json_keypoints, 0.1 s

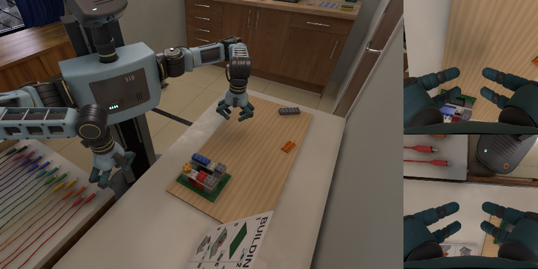R 385 -132 886, 0 0 -100, -50 86 0, 32, tips 19 -24 109, 19 24 109, -19 24 109, -19 -24 109. L 362 341 881, 0 -1 -100, 73 69 -1, 31, tips 19 24 109, 19 -23 109, -19 -24 109, -19 24 109. Base. Camera 870 -122 1451, -61 38 -69, 54 84 -2
{"right": {"points": [385.0, -132.3, 1006.4, 398.1, -154.9, 886.4, 372.0, -109.9, 886.4], "thumb": [18.6, -24.2, 109.3], "index": [18.6, 24.0, 109.2], "middle": [-18.6, 24.0, 109.2], "ring": [-18.6, -24.0, 109.2]}, "left": {"points": [362.0, 342.3, 1001.2, 380.2, 359.1, 881.1, 343.1, 323.8, 881.4], "thumb": [18.6, 23.9, 109.1], "index": [18.6, -23.5, 108.9], "middle": [-18.6, -23.5, 108.9], "ring": [-18.6, 23.8, 108.6]}, "base": [0.0, 0.0, 0.000]}

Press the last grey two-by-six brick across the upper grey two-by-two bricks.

{"right": {"points": [384.8, -132.0, 1006.5, 397.9, -154.9, 886.6, 371.6, -109.6, 886.5], "thumb": [18.6, -24.4, 109.3], "index": [18.6, 24.3, 109.3], "middle": [-18.6, 24.3, 109.3], "ring": [-18.6, -24.3, 109.3]}, "left": {"points": [363.4, 411.1, 985.0, 386.4, 423.1, 865.0, 340.9, 398.3, 864.9], "thumb": [18.6, 24.1, 109.1], "index": [18.6, -23.8, 108.8], "middle": [-18.6, -23.9, 108.8], "ring": [-18.6, 24.2, 108.5]}}
